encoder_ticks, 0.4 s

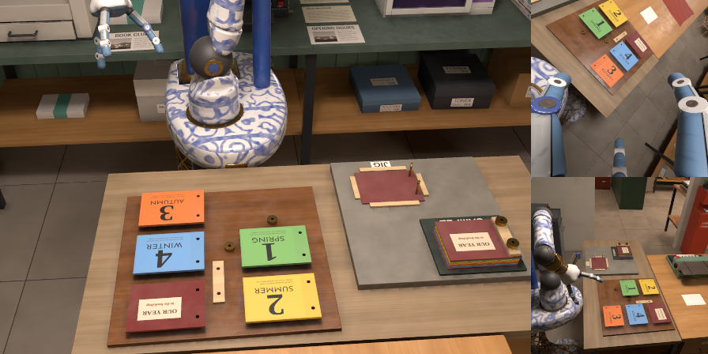R joints 87 -22 1 119 38 89 -15, 227 -202 354, 60 12 -79, 26 -97 4, 142, tips 0 -82 147, 71 41 147, -71 41 147. Torso joints 573. Base. Camera 1400 -70 995, -74 12 -66, 16 99 0
3043,1799,2060,3407,2476,3060,1876,142,0,-82,147,71,41,147,-71,41,147,573,0,0,2048

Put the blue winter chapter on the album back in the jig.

2973,1804,2201,3377,2334,2971,1817,142,0,-82,147,71,41,147,-71,41,147,573,0,0,2048
